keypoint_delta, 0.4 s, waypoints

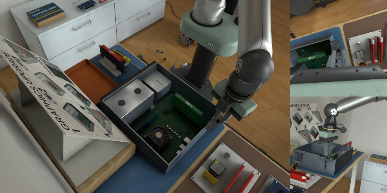R 265 569 342, 0 100 0, 55 0 -83, 16. Camera 693, 4 81 59, 100 -5 0

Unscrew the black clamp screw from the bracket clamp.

R500500500531500504471500495
